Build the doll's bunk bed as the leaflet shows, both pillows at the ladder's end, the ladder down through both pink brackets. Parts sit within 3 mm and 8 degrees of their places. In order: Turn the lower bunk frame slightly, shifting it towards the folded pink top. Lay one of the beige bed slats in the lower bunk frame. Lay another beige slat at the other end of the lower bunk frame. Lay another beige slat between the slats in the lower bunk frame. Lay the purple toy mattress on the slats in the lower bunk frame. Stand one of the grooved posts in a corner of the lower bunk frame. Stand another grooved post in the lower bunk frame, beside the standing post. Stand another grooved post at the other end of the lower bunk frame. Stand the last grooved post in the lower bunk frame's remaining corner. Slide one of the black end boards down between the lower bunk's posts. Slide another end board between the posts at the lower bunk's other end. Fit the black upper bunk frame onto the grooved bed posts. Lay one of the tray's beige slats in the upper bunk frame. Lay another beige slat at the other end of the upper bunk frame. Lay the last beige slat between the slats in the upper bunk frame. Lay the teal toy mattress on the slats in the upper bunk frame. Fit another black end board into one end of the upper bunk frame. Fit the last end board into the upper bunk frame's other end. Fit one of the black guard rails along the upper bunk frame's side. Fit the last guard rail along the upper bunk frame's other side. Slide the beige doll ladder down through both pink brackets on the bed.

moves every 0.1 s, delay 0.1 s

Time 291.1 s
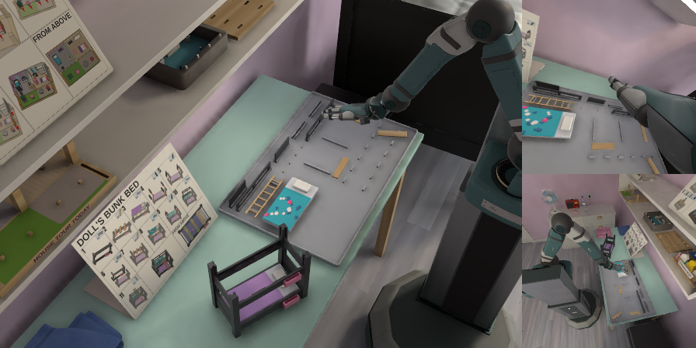C549 R559816561479597485445501583024t559601576i524636605m504644610e622688521

Rt477458509i495423515m502410466
Rt468457497i500445501m502444451
Rt476470495
Rt485483494i500490497m501497488
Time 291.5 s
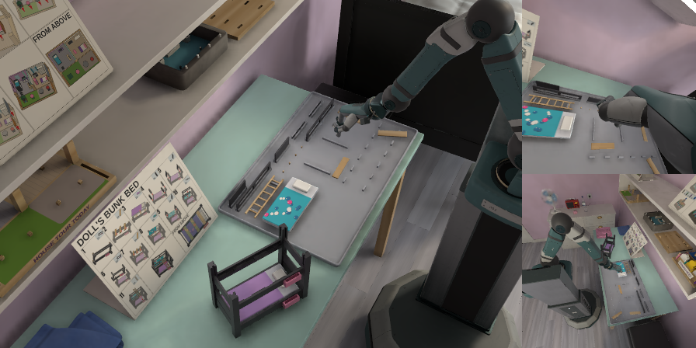C549 R559816561479597485445501583000t532557585i517554626m506545582e622688521

Rt495494497i500496499m500500496
R501503502501499500500t497496498m500500498
R504516512506496498500i500498500
R508528523511492497500
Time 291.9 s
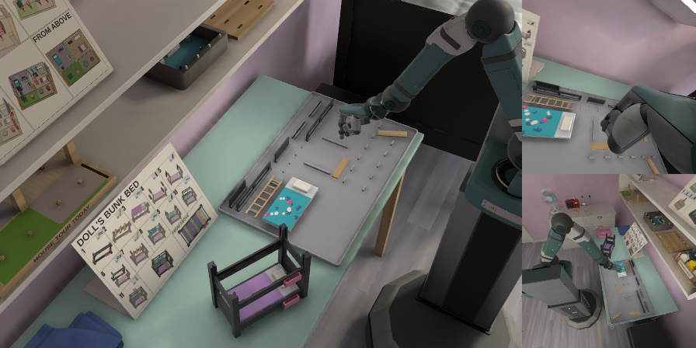C549 R559817562480597487444500583000t522545581i517549625m506544575e620690523

R509534528513491496500
R509534528513491496500
R510533526513492496500
R511533526513492495500
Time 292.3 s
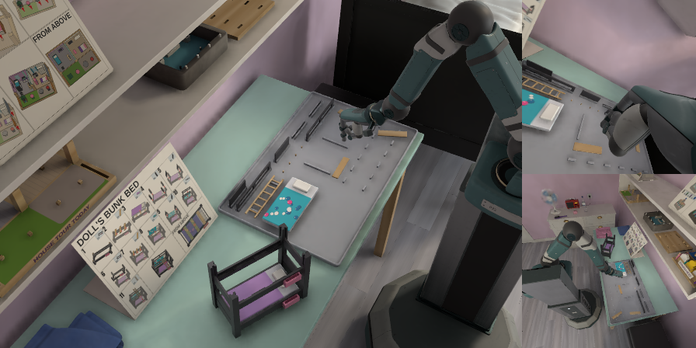C549 R563832574487599503433489573000t521544581i517548624m506543574e614701535

R510533527514492495500
R510533527514492494500
R510532526513492494500
R510532525513492494500
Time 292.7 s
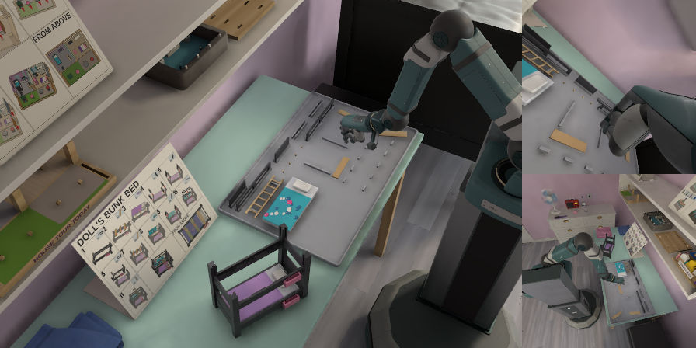C549 R568846586494598521423482562000t521544581i517548624m506543574e610715545

R510533525513493494500
R509533522511494494500
R506532514507496496500
R503527506504498498500
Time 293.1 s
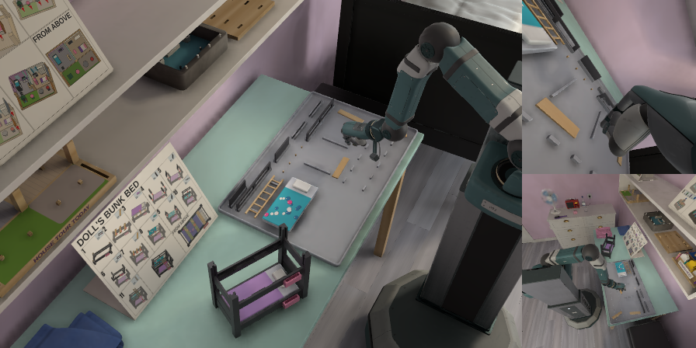C549 R572860596500593537416480551000t521544581i517548624m506543574e608730553

R501516502
hold
hold
hold
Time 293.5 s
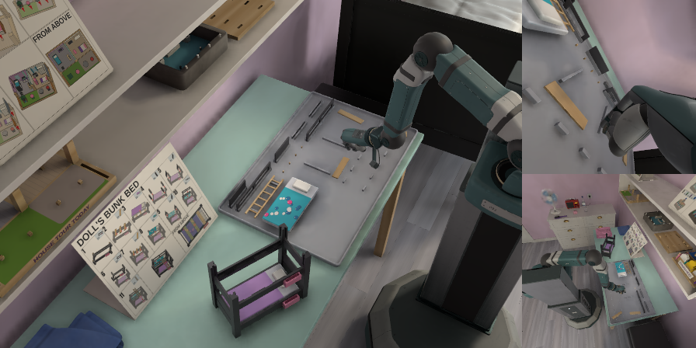C549 R572866597501592539415480549000t521544581i517548624m506543574e608735554

hold
R500507500
R500514500
R500517499
R500516499
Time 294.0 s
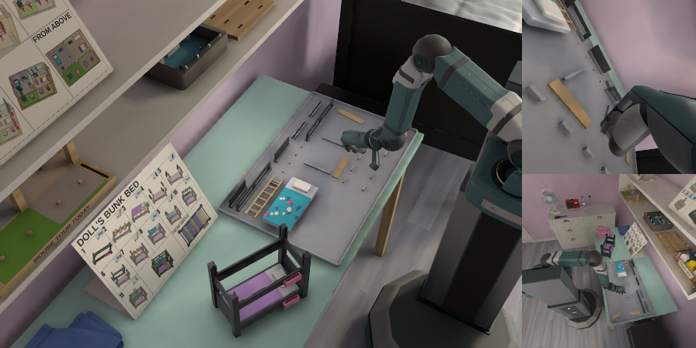C549 R572870597501592539415480549000t521544581i517548624m506543574e607739555

R499512497500499500500
R497508495
R495503492500498500500
R495501488500497500500
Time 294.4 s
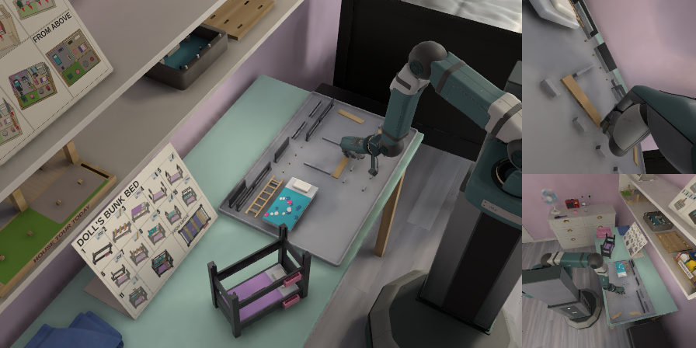C549 R571874596500592539415480548000t521544581i517547624m506543574e605742555

R496498490
R498493495
R499480499
R500470500
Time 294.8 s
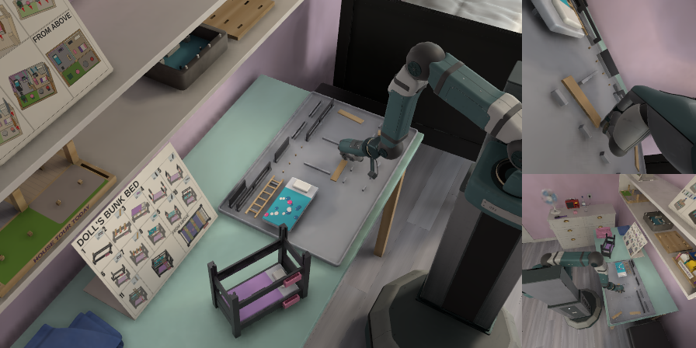C549 R570872592499592539414480546000t521544581i517548624m506543574e605738553

R500478500
R500492500
hold
hold
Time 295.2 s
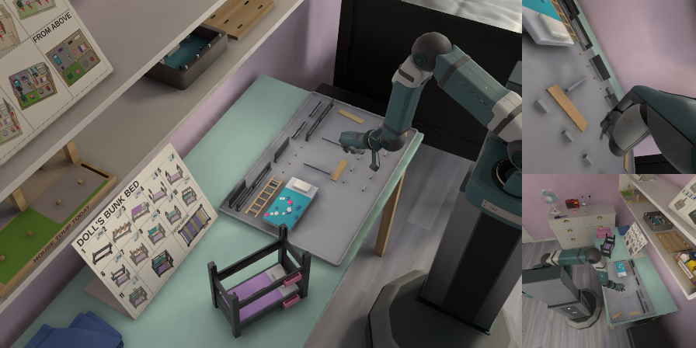C549 R570864592499592539414480546000t521544581i517548624m506543574e606733552

hold
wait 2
R500500501
hold
hold
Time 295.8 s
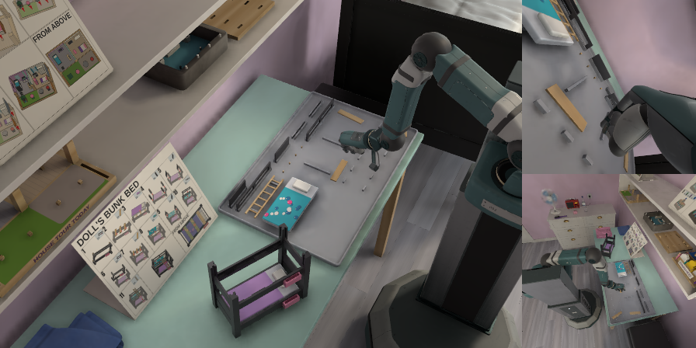C549 R570865593499592539414480546000t521544581i517548624m506543574e606733552

hold
Rt500500502i500503501
Rt499498517i498517504
Rt497481538i498533504
Rt495458540i498549499
Rt495448525i500538497
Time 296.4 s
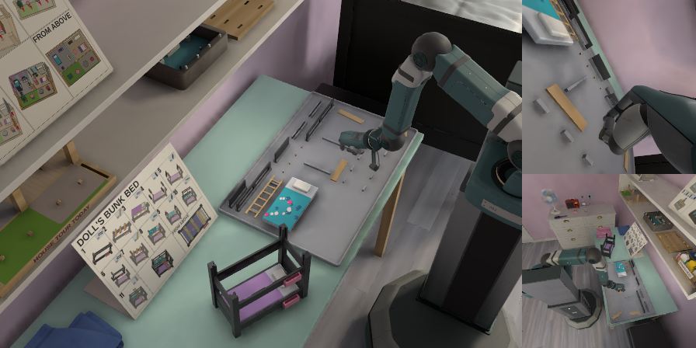C549 R570865593499592539414480546017t518529616i515577629m506543574e606733552

Rt497460507
Rt499481499i500514496
Rt500493499
Rt500497499
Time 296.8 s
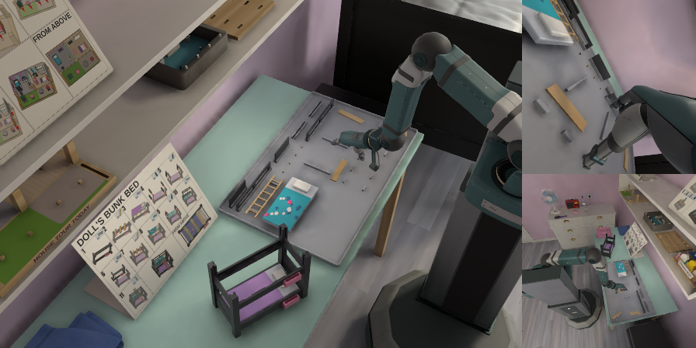C549 R570865593499592539414480546069t515489623i515603625m506543574e606733552

Ri500503499
hold
R499500498498501500500t500511501i500489501
R495501492493503500500t500516500
R492502488488504500500t500515498i500488500
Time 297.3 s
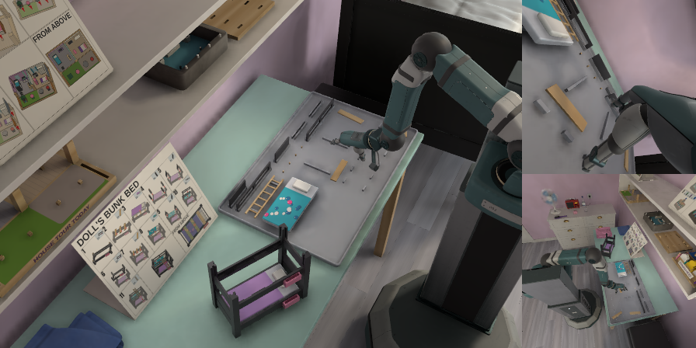C549 R570865592500593536414481548062t515494624i515598626m506543574e605732552

R491502486486505499500t500511493i500489490
R491502486486506499500t500512485i500488485
R490504485486506499500t501511485i501489484
R491509487488506498500t501512489i501490490
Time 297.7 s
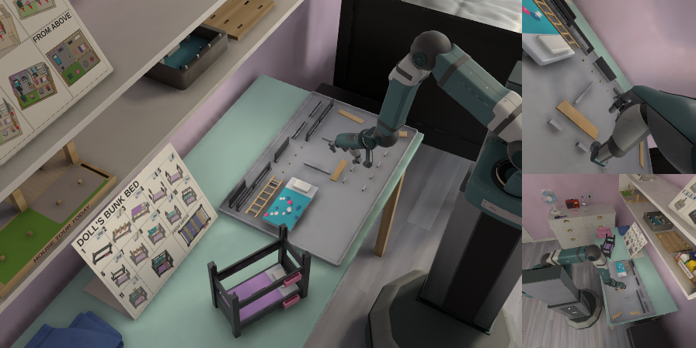C549 R566866585503599517418492557035t516512614i515581614m506543574e603730549

R494517491492504499500t500502497i500500501
R497519495496502499500t500509497i501493497m500500498
R498511497t500503499i501497498m500500499
R499503499t500509497i502488494m500500498
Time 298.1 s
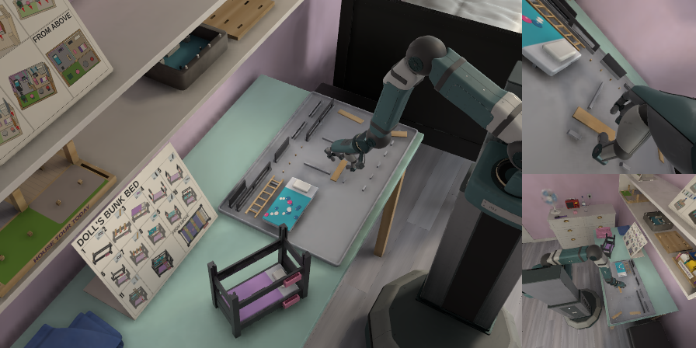C549 R564873582505600506421500562023t516521607i516574608m506544573e601734549

Rt500499500i500499500m500500501
Rt500505499i501493499m500500499
R500502500t500498501i499504502m500500502
R500508499m500500501
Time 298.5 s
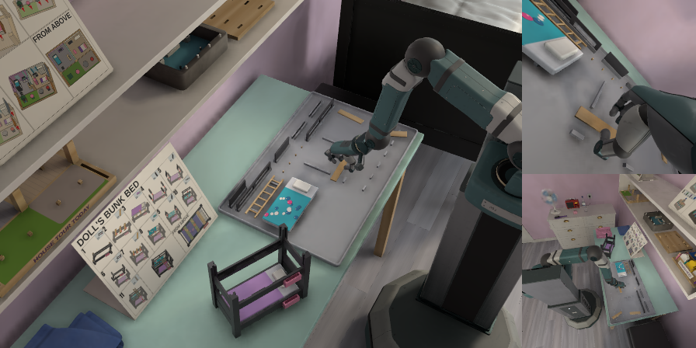C549 R563873582505600506421500562015t516525605i517567606m506543573e601735549

R500513499500501500500
R500513500
R500509500
R500504500500500500500
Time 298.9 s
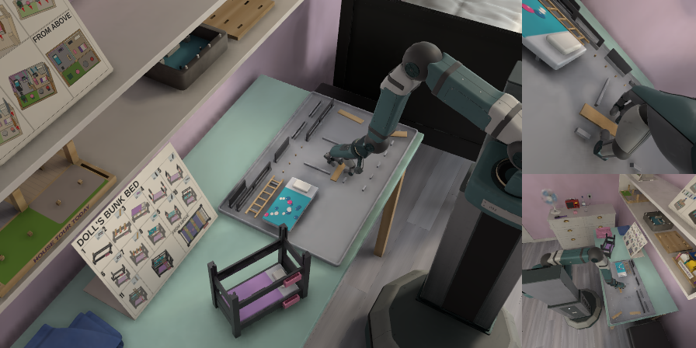C549 R564878581505600506422500562019t516523606i517571607m506543574e600739549

R500501500
hold
Rt501505500i501495500
hold
hold
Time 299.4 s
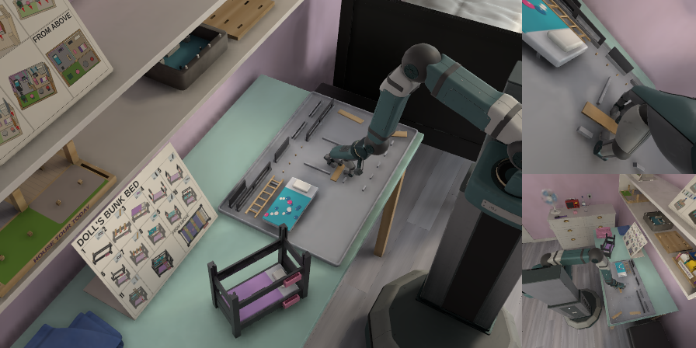C549 R563878581505600506422500562016t517525606i517569607m506543574e600740549

Ri500496500
Ri500496500
Rt500501500i500496500
Rt500503500i500496500
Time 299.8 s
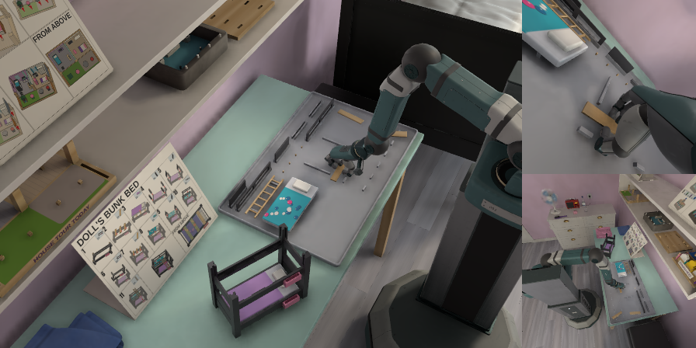C549 R564878581505600506422500562011t517528606i518564607m506543574e600740549

Rt500504500i500496500
Rt500500499i500499500
Rt500502499i500497499m500500498
Rt501504498i501495498m500500497
Rm500500497
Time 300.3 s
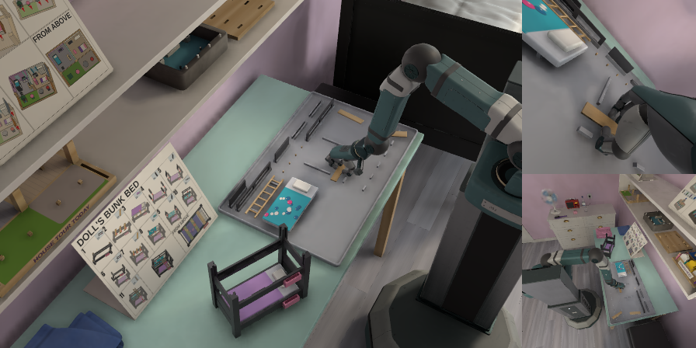C549 R563878581505600506422500562009t517529606i518563608m506543572e600740549

R500498500t501506498i501494497m500500497
R500491500i501493497m500500497
R500482500m500500497
R500472500m500500497
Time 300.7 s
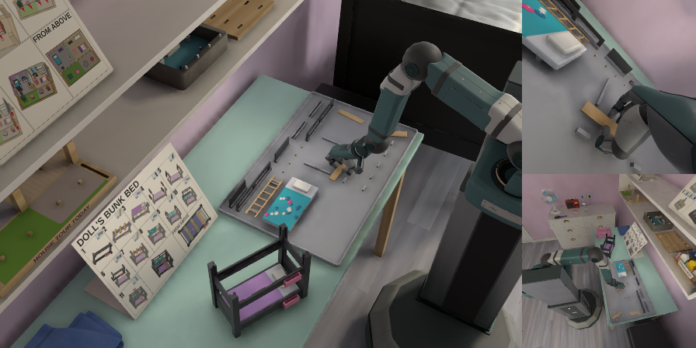C549 R563874581505600506422500562008t518530607i518562608m506544569e601736549

R500464500
R500458500m500500497
R500454500
R500453500m500500497
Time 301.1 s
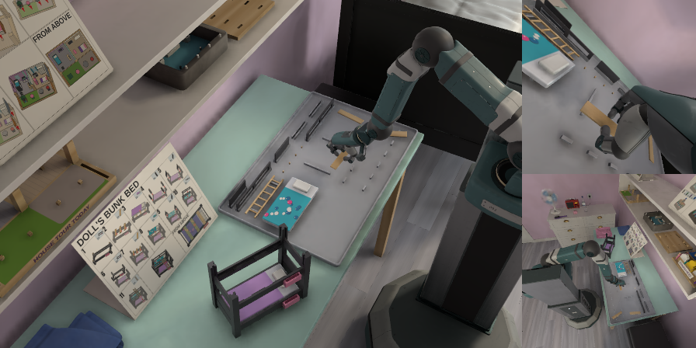C549 R563857581505600506422500562008t518530607i518562608m506544565e605720545

R500453500
R500453500
R500453500m500501499
R500453500
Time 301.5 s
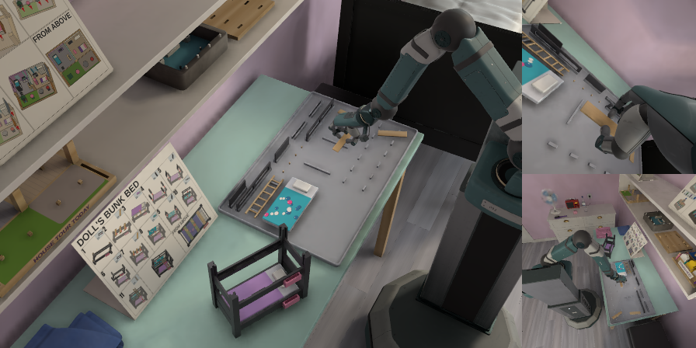C549 R563836581505600506422500562008t518530607i518562608m506544563e613704537

R500453500
R500453500
R500461500
R500479500
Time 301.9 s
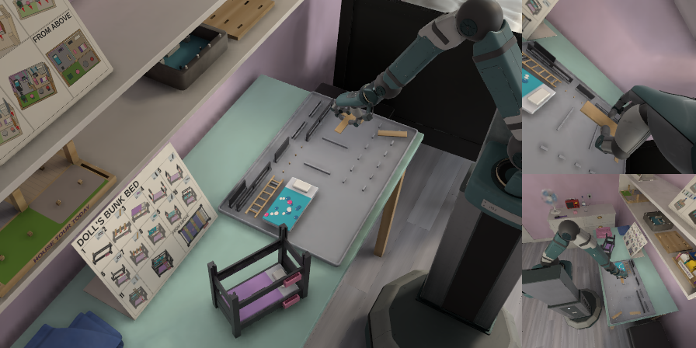C549 R564817581505600506422500562009t518530607i518562608m506544563e622692528

hold
hold
hold
B497500500
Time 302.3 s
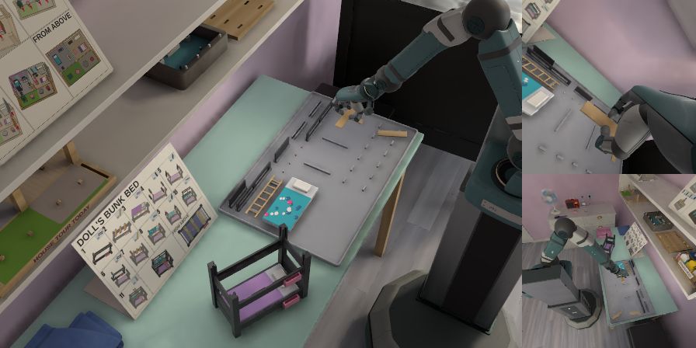C549 R563816581505600506422500562009t518530607i518562608m506544563e623691528

B488500500
B474500500
B460500500
B449500500
